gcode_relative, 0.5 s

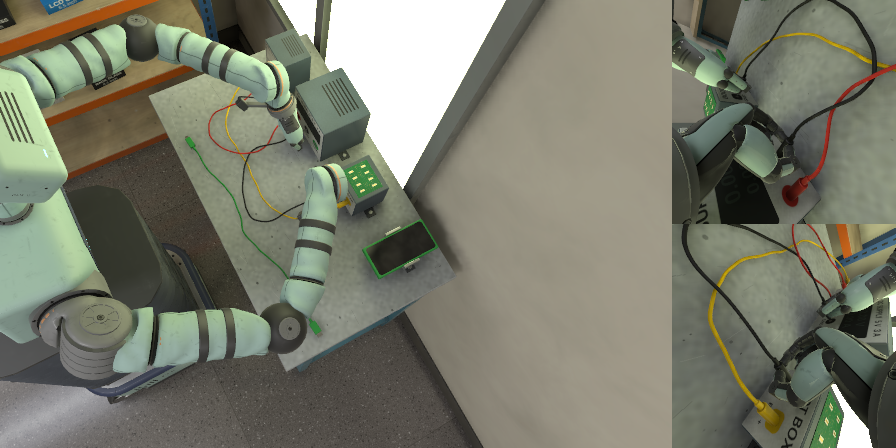R 602 -99 839, 30 -27 -92, 4 96 -26, 2, tips 14 28 91, 16 47 92, 6 38 52. L 601 68 839, 27 27 -93, -4 96 26, 2, tips 15 -28 90, 15 -48 92, 6 -38 53. Base. Camera 311 -462 1971, 23 24 -94, 87 -48 9

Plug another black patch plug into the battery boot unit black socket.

T1 G91 G1 X4.0 Y1.4 Z0.4 A0.0 B0.0 C0.0 S0.0
T2 G91 G1 X4.3 Y-1.2 Z0.0 A0.0 B0.0 C0.0 S0.0
